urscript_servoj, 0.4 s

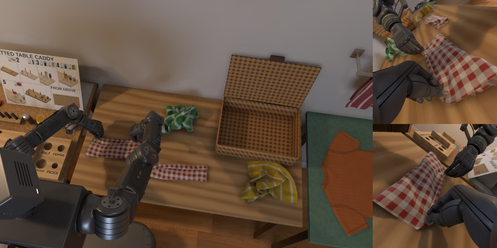R joints 50 6 -51 18 87 -69 -96, 527 -105 17, -14 0 -99, -1 100 0, 0, tips 12 34 105, 18 42 106, 2 40 106, -11 39 102, -23 40 92. L joints 42 14 -52 41 84 -64 -79, 515 89 18, -14 0 -99, -9 100 1, 0, tips 12 -36 105, 19 -44 106, 4 -41 107, -10 -39 102, -23 -40 92. Torso joints 854. Base. Camera -51 -435 1420, 45 6 -89, 15 -99 1
servoj([0.8639, 0.1074, -0.8878, 0.3220, 1.5198, -1.2005, -1.6799]) # right
rq_move(255) # right
set_thumb([0.012, 0.034, 0.105]) # right
set_index([0.018, 0.042, 0.106]) # right
set_middle([0.002, 0.040, 0.106]) # right
set_ring([-0.011, 0.039, 0.102]) # right
set_little([-0.023, 0.040, 0.092]) # right
servoj([0.7319, 0.2399, -0.9124, 0.7210, 1.4581, -1.1139, -1.3722]) # left
rq_move(255) # left
set_thumb([0.012, -0.036, 0.105]) # left
set_index([0.019, -0.044, 0.106]) # left
set_middle([0.004, -0.041, 0.107]) # left
set_ring([-0.010, -0.039, 0.102]) # left
set_little([-0.023, -0.040, 0.092]) # left
set_torso([0.854])
set_base([0.000, 0.000, 0.0000])

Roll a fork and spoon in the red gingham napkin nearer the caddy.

servoj([0.8797, 0.1008, -0.8954, 0.2824, 1.5371, -1.2052, -1.7067]) # right
rq_move(166) # right
set_thumb([0.013, 0.018, 0.104]) # right
set_index([0.018, 0.061, 0.106]) # right
set_middle([0.004, 0.058, 0.105]) # right
set_ring([-0.011, 0.059, 0.102]) # right
set_little([-0.024, 0.061, 0.092]) # right
servoj([0.7360, 0.2451, -0.9074, 0.7134, 1.4629, -1.1215, -1.3837]) # left
rq_move(160) # left
set_thumb([0.012, -0.017, 0.104]) # left
set_index([0.018, -0.062, 0.105]) # left
set_middle([0.003, -0.060, 0.105]) # left
set_ring([-0.012, -0.058, 0.102]) # left
set_little([-0.024, -0.060, 0.092]) # left
